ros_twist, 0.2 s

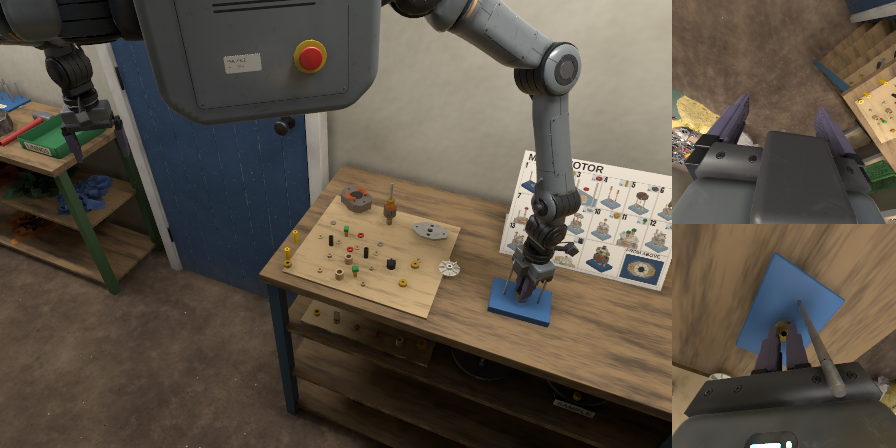R -59 -583 56, 0 0 -100, -99 -11 0, 13. L 317 387 383, 0 0 -100, 0 -100 0, 94. Base. Camera -754 51 995, 74 -16 -66, -22 -98 -1

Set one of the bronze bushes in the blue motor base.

right_twist: {linear: {x: -0.008, y: -0.011, z: 0.048}, angular: {x: 0.01, y: 0.00, z: -0.02}}
right_gripper: {position: 0.013}
left_twist: {linear: {x: 0.000, y: 0.000, z: 0.000}, angular: {x: 0.00, y: 0.00, z: 0.00}}
left_gripper: {position: 0.094}
cmd_vel: {linear: {x: 0.000, y: 0.000}, angular: {z: 0.00}}
